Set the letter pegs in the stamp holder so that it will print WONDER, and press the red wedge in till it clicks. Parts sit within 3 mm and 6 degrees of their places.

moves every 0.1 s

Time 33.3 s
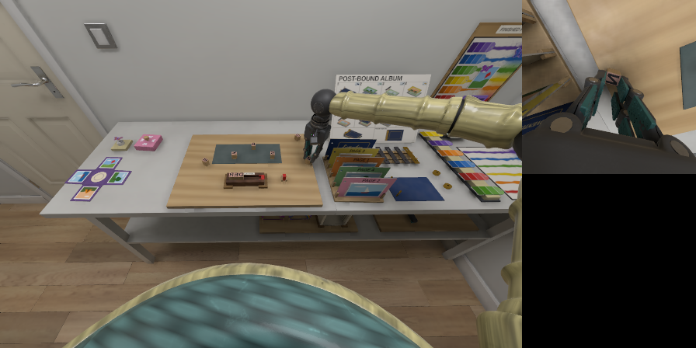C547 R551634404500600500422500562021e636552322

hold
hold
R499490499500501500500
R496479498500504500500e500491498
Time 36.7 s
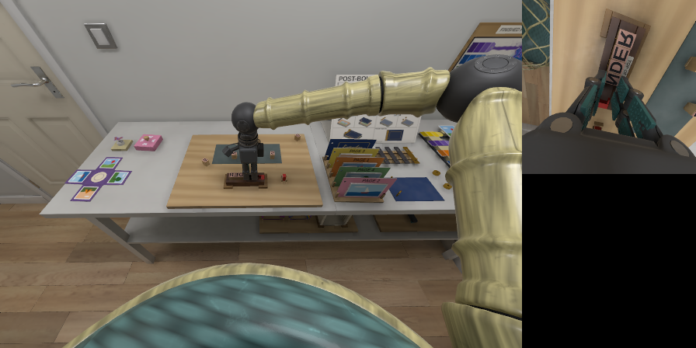C547 R488630374499600500499500600021e599538341

hold
hold
hold
hold
hold
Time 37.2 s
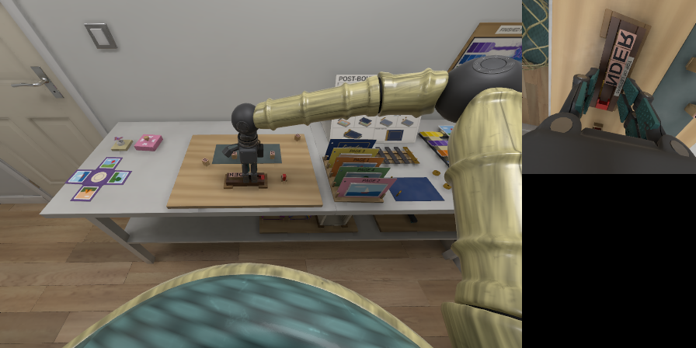C547 R488631374499600500499500600044e599538341

R502490503
R506481508500498500500
R516481518500495500500e512497494
R525488529500492500500e515505495
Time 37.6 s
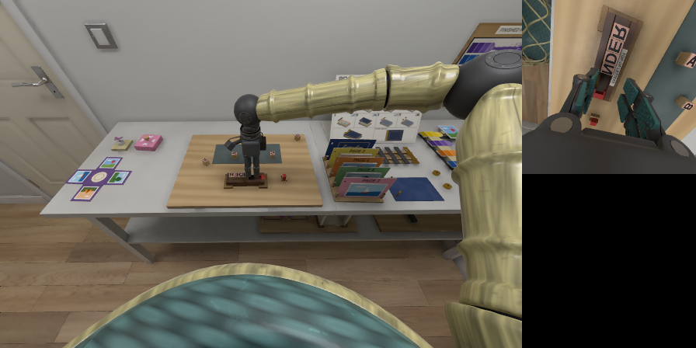C547 R491625379499600500495500600044e602536339

R531494538500490500500e517508495
R533497540500490500500e515509496
R533499539500490499500e513510497
R534500540500489499500e510510498
